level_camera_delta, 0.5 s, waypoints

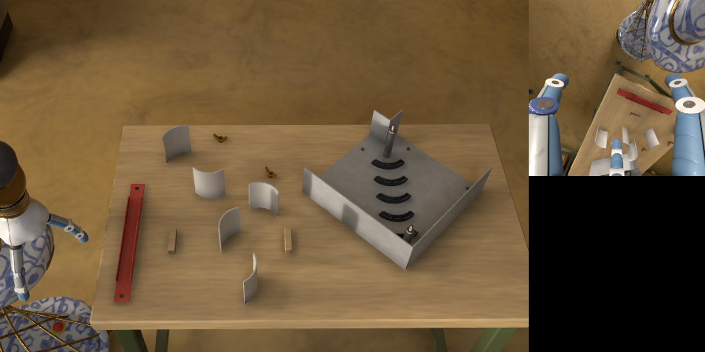R -400 986 596, 0 100 0, 8 0 100, 142, tips 0 -82 147, 71 41 147, -71 41 147. Base. Camera 2141, 0 79 62, 100 -1 0

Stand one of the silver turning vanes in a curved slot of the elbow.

R500497500500500500479t500514500i487493500m513493500
